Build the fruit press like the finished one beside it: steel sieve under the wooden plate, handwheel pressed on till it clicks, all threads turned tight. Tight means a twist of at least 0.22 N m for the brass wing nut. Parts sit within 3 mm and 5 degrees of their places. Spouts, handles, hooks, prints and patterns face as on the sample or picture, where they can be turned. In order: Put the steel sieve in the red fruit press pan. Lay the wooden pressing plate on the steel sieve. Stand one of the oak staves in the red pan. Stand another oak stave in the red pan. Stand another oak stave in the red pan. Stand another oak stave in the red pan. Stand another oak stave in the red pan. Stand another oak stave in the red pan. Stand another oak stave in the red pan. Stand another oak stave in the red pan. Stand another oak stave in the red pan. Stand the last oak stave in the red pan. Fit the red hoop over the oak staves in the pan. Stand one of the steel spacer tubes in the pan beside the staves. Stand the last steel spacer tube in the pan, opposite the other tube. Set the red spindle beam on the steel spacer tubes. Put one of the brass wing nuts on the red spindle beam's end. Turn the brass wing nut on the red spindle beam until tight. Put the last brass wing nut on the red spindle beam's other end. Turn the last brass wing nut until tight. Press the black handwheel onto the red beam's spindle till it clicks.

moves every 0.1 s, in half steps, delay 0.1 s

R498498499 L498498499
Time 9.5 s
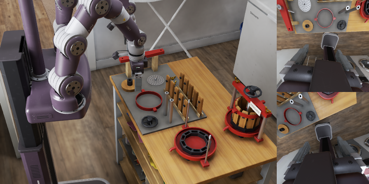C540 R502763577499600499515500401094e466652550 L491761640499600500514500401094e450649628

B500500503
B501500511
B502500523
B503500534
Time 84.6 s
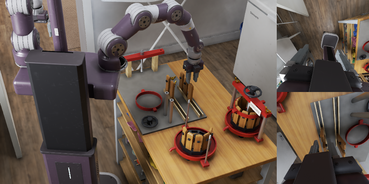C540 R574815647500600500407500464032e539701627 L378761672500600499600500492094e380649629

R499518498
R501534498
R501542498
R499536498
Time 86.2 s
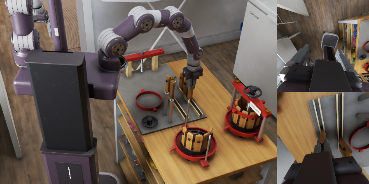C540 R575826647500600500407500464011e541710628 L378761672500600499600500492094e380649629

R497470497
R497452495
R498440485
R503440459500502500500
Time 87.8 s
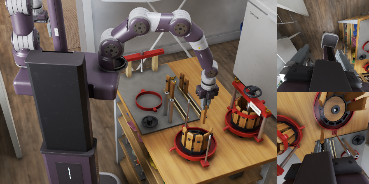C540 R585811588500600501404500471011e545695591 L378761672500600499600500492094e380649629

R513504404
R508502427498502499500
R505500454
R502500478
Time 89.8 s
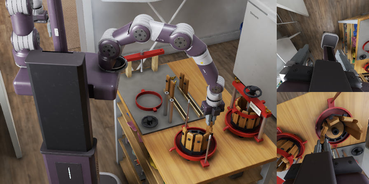C540 R588817568500600500404500472011e547703577 L378761672500600499600500492094e380649629

R498520499
R498516499
R498508499
hold
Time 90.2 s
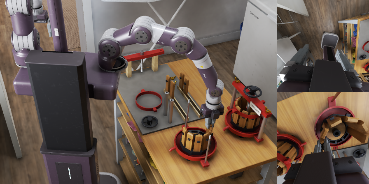C540 R588821568500600500404500472011e548707577 L378761672500600499600500492094e380649629

hold
R498498499500500500521
hold
hold
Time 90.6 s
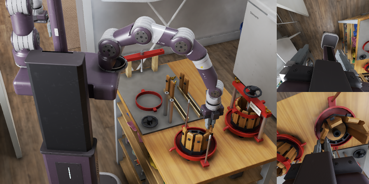C540 R588822568500600500404500472028e548707577 L378761672500600499600500492094e380649629

hold
R498488501
R498472501
R497456510
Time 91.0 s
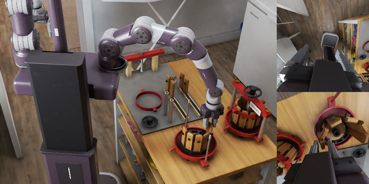C540 R588820568500600500404500472032e548707577 L378761672500600499600500492094e380649629

R492448527
R486452554500498500500
R481468586
R478486606500498500500
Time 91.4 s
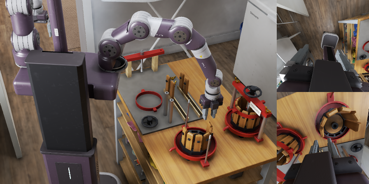C540 R586811576500600500404500471032e546698581 L378761672500600499600500492094e380649629

R478498612500498500500
R476504612502496501500
R476506612502496501500
R474508611502496501500
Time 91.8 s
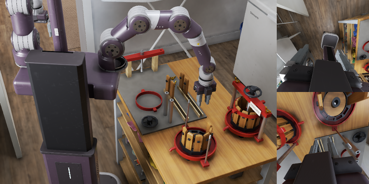C540 R582810600500600500405500470032e545694596 L378761672500600499600500492094e380649629

R476508612502496501500
R476508614502496501500
R476508614502496501500
R476508612502496501500
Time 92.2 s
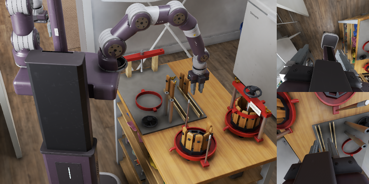C540 R577812623500600499406500467032e543695611 L378761672500600499600500492094e380649629

R476508612
R475508609502496499500
R477506608
R480506592502498501500
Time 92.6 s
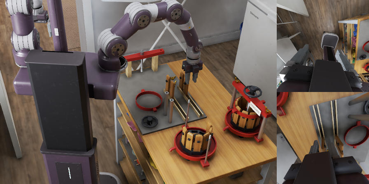C540 R572814647501600499406500465032e539698626 L378761672500600499600500492094e380649629

R485504566
R490502537
R496498513
R498498501
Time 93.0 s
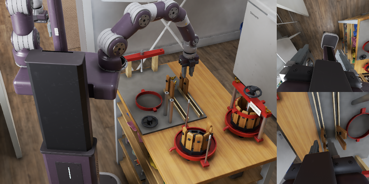C540 R570815659500600500407500464032e536702635 L378761672500600499600500492094e380649629

hold
hold
hold
R498508499
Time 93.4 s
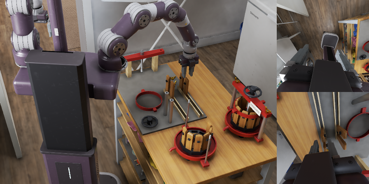C540 R570815659500600500407500464032e535702635 L378761672500600499600500492094e380649629

R498518499
R498532499
R498540499
R497536497
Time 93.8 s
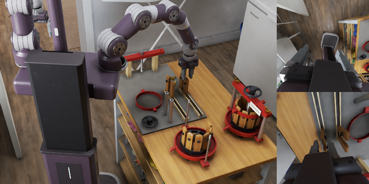C540 R570821659500600500407500464032e536706636 L378761672500600499600500492094e380649629

R499524498500500500491
R499510498
R498502499
hold
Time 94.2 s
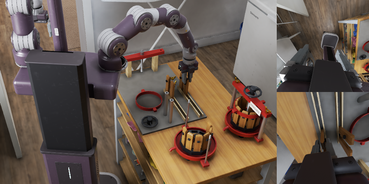C540 R570826659500600500407500464023e537711636 L378761672500600499600500492094e380649629

hold
R499498498501500498477
hold
hold
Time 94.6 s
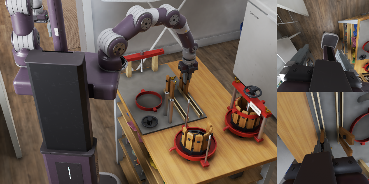C540 R570826659500600500407500464011e537711636 L378761672500600499600500492094e380649629

hold
R499496498
R499484498
R497470497
R493452494
R488442482499504502500
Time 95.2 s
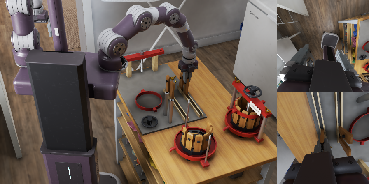C540 R570823659501600500407501464011e537709636 L379761672500600499600500492094e380649629

R476444454499508502500
R463458425500512500500
R459470405500518500500
R459478397499520502500
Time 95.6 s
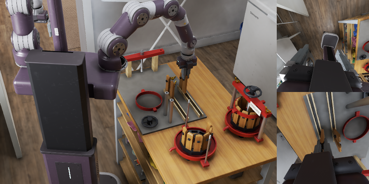C540 R566813651501600501405501469011e534696631 L378761672500600499600500492094e380649629

R462482393498522501500
R466484393498526501500
R471486390498530501500
R476486387500530500500
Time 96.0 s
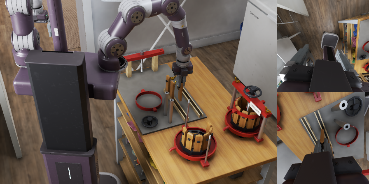C540 R558809629500600501401500485011e534687618 L378761672500600499600500492094e380649629

R483486385500530500500
R489486387498530499500
R495486386498530501500
R500486385498528501500
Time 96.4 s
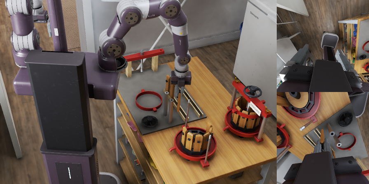C540 R555806606501600501400501507011e534682602 L378761672500600499600500492094e380649629

R506488385498526499500
R510496386498522499500
R512512393498518501500
R514526408498516499500
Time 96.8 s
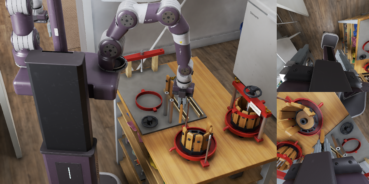C540 R556804583500600501403500525011e533681585 L378761672500600499600500492094e380649629

R511534439498512499500
R507532469498506499500
R501520490
hold
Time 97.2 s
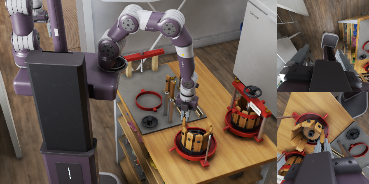C540 R558811569500600501406500533011e536687576 L378761671500600499600500492094e380649629

hold
R498498499
R500500500
R502508501500502500500
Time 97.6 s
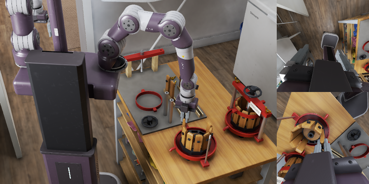C540 R558812569500600500406500533011e536688575 L378761672500600499600500492094e380649629

R501516502
R499522502
R499524502
R498524501
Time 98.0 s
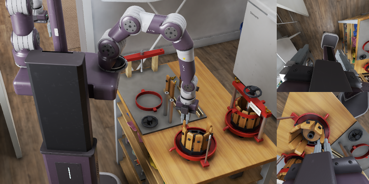C540 R559815569500600500406500534011e538691575 L378761672500600499600500492094e380649629

R498522499
R498520499
R498516499
R498508499
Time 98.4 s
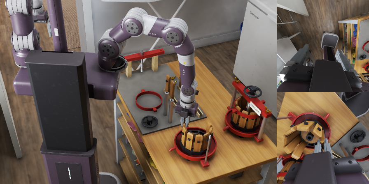C540 R559820569500600500406500534011e540696575 L378761672500600499600500492094e380649629

hold
hold
R498502499500500500521
hold
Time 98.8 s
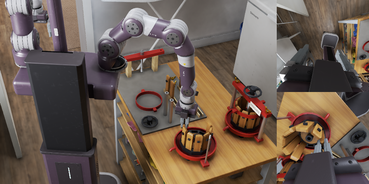C540 R559821569500600500406500534011e540697575 L378761672500600499600500492094e380649629

hold
hold
R498488501
R498474501
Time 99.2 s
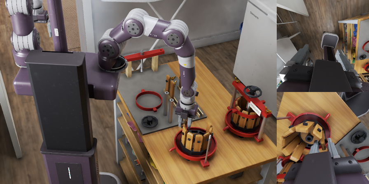C540 R559822569500600500406500534032e540697575 L379761672500600499600500492094e380649629

R494456507
R489440518500494500500
R482440541500488500500
R471454571500484500500
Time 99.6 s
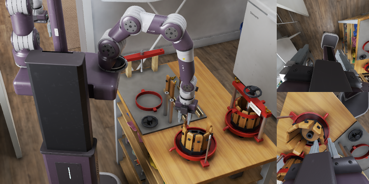C540 R558813571500600500406500533032e537689577 L378761672500600499600500492094e380649629

R465470592500482500500
R466484603500478500500
R470496606501472502500
R473502607501470502500
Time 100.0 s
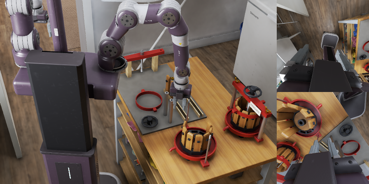C540 R552806588501600499402501520032e534681590 L378761672500600499600500492094e380649629

R477506608502468501500
R483508610502466501500
R487508609502466501500
R491508610502468501500
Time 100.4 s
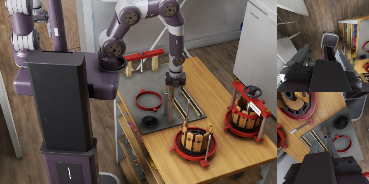C540 R548808611500600499400500497032e532682607 L378761672500600499600500492094e380649629

R498510610502472501500
R502510609502474501500
R507512606502476501500
R512516601502480499500
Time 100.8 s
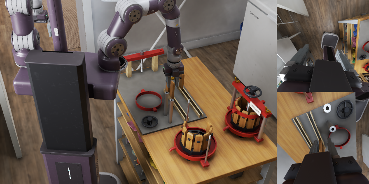C540 R548810633500600499403500476032e530686623 L378761672500600499600500492094e380649629

R512520582502486499500
R507522554502490501500
R503518526
R500510508
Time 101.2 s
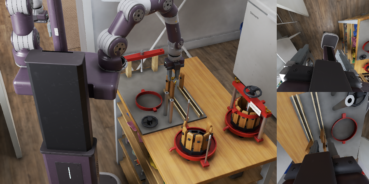C540 R550814650500600499406500465032e528692634 L378761672500600499600500492094e380649629

hold
hold
R497498497
R497502497
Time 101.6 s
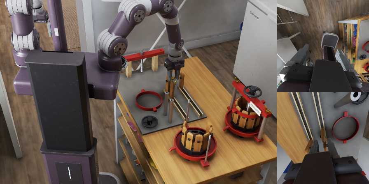C540 R550815652500600500407500464032e529694635 L378761672500600499600500492094e380649629

R497512497
R497526497
R496538499
R498540499
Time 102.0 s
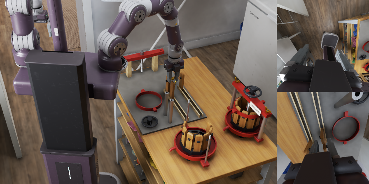C540 R550819651500600500407500464032e529696635 L378761672500600499600500492094e380649629

R499530498
R499516498501498498491
R499506498
hold
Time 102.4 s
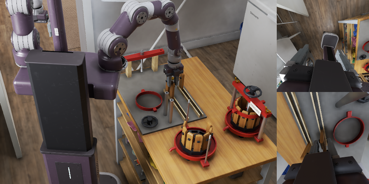C540 R550826651500600500407500464022e531702636 L378761672500600499600500492094e380649629

R498498499
R498498499500500500477
hold
hold
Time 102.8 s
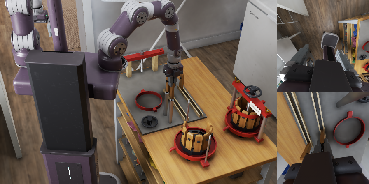C540 R550826651500600500407500464011e531703637 L378761672500600499600500492094e380649629

hold
R499496498
R499484498
R499470498
R499456496
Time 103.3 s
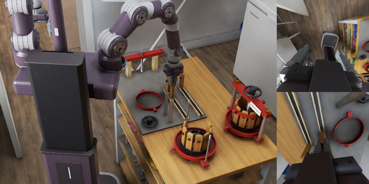C540 R550824651500600500407500464011e531702636 L378761672500600499600500492094e380649629

R501452488
R514462465500496500500
R530478438500490500500
R543488417500486500500
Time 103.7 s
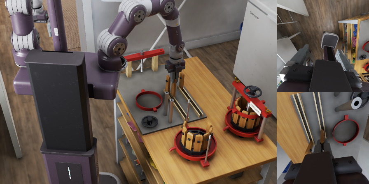C540 R552816647500600500408500462011e530694633 L378761672500600499600500492094e380649629

R548492404500484500500
R548494399498480499500
R544494398498478499500
R544492398498476499500
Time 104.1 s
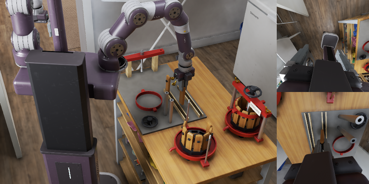C540 R563815627500600501414500450011e537692619 L379761672500600499600500492094e380649629

R542492398498474499500
R540492397496472499500
R540494397496474499500
R538494396498476499500
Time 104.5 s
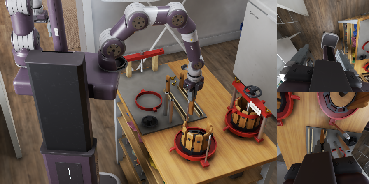C540 R572813606500600500425500434011e542692604 L378761672500600499600500492094e380649629

R538492396498478499500
R534492397498482499500
R531492405498486499500
R523496428499490498500
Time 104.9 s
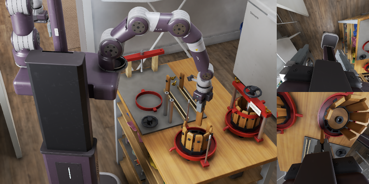C540 R579812585500600501435500424011e544694589 L378761672500600499600500492094e380649629

R514496452499494498500
R505496474
hold
hold
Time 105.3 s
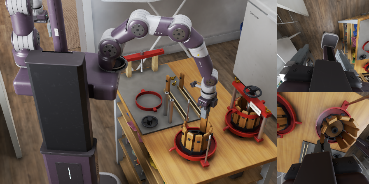C540 R582812576500600500438501422011e545696582 L378761672500600499600500492094e380649629

hold
R499508502500498500500
R498518499
R498524499
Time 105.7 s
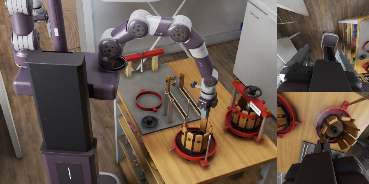C540 R582813576500600500438500421011e545696582 L378761672500600499600500492094e380649629

R498524499
R498524501
R498522499
R498520499
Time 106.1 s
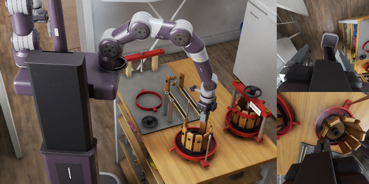C540 R582819576500600500438500421011e546701582 L378761672500600499600500492094e380649629

R498516499
hold
hold
R498502499500500500521
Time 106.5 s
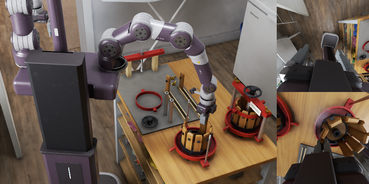C540 R582821576501600500438500421011e547704582 L378761672500600499600500492094e380649629

hold
hold
hold
R498492501
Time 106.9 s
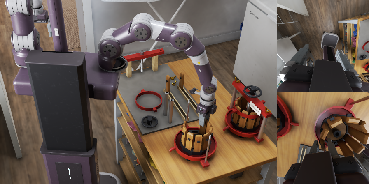C540 R582822576500600500438500421032e547704582 L379761672500600499600500492094e380649629

R498478501
R497462503500498500500
R494448513500486500500
R490440526500474500500
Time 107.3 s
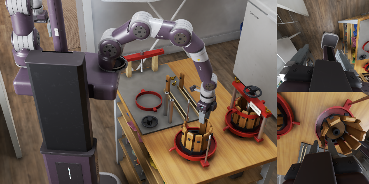C540 R582817577500600500440500420032e546701582 L378761672500600499600500492094e380649629

R483450545500466500500
R479466558499462502500
R478482562499462502500
R478490560500462500500
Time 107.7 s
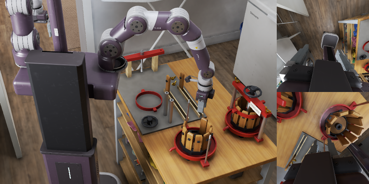C540 R579808586500600500462500408032e543691588 L378761672500600499600500492094e380649629

R480496557500460500500
R479498552500460500500
R480500546502462501500
R482500543502462501500
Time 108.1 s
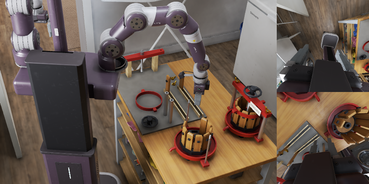C540 R575807598501600499490500401032e541689596 L378761672500600499600500492094e380649629

R482500543500462500500
R482502541500462500500
R483502539500462500500
R483502537500462500500
